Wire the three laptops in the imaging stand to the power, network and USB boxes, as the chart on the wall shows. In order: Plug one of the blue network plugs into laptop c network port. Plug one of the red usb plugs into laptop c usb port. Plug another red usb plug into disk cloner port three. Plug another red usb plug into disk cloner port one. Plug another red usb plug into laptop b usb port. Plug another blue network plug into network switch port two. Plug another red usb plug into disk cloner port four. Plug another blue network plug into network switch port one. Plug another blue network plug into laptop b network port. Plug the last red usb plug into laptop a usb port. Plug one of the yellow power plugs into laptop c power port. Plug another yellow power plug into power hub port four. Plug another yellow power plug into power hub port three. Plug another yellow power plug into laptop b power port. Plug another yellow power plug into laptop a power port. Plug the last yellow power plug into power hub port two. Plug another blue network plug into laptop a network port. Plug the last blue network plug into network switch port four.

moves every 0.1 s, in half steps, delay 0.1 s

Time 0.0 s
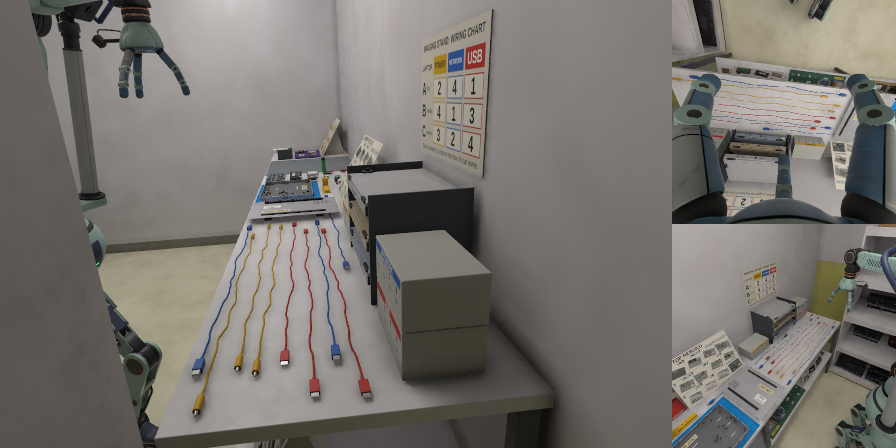C518 R389491505500600500531500595142t500418647i571541647m429541647e307440530

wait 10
B502498502
B506495506
B513489513
B519484520
B525479525
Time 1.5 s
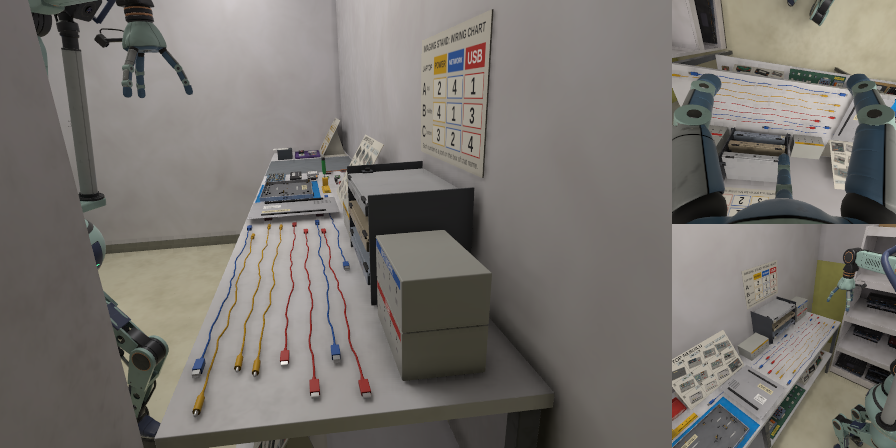C518 R392491504500600499529501596142t500418647i571541647m429541647e309440527

B531474530
B535471535
B539469538
B541467540
B542466542
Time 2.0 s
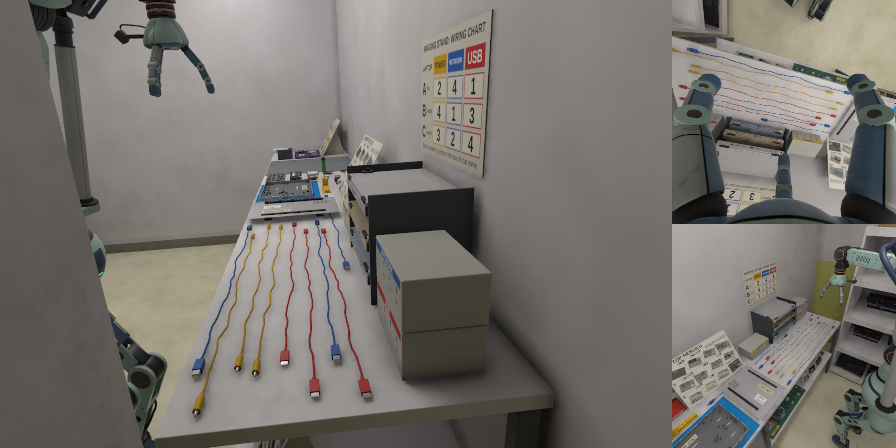C518 R409491497500600500516500599142t500418647i571541647m429541647e322440511

B543466543
B542466542
B540467540
B537469538
B534472534
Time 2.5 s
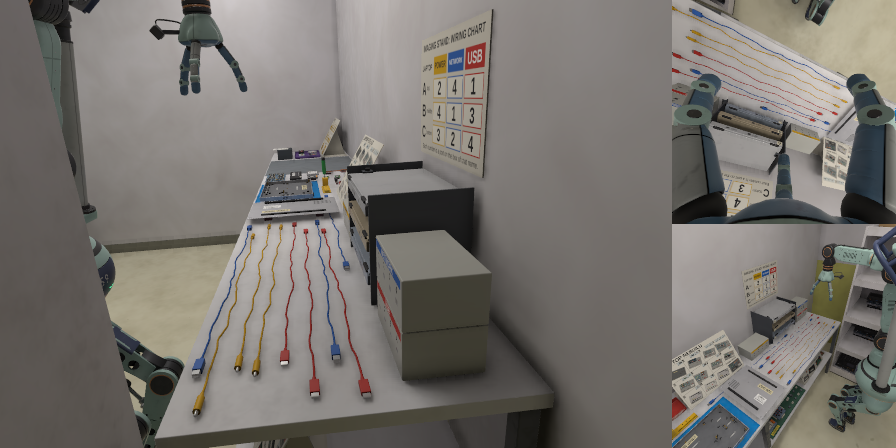C518 R431491492500600500501500600142t500418647i571541647m429541647e342440492

B530476530
B524480524
B518485518
B512490512
hold
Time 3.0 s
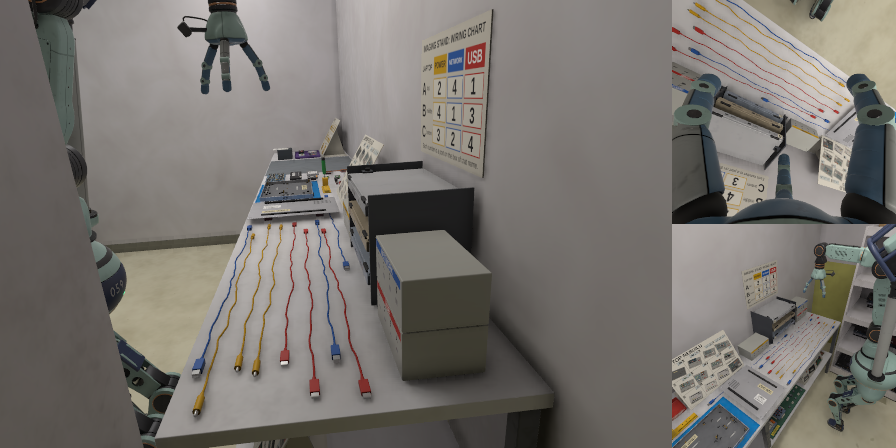C518 R444491490500600500491500600142t500418647i571541647m429541647e357440482

hold
hold
hold
hold
hold
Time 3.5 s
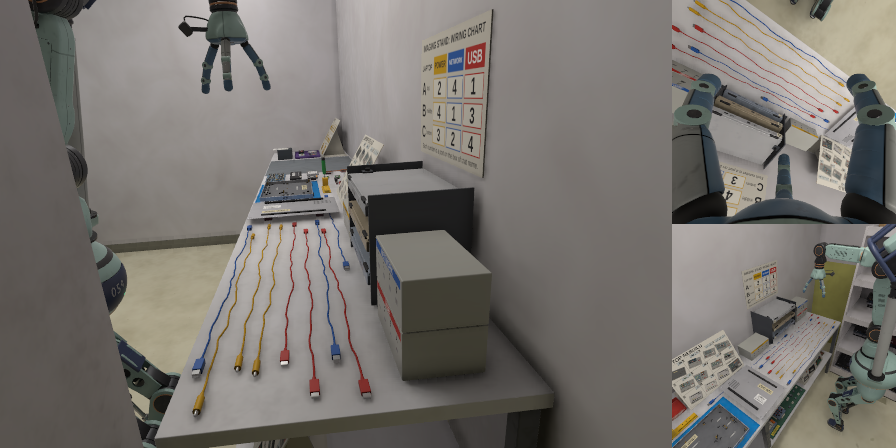C518 R444491491500600500491500600142t500418647i571541647m429541647e358440481

hold
hold
R500502500
R500510500e500508500
R500520500e500522500
R498530499e502534501
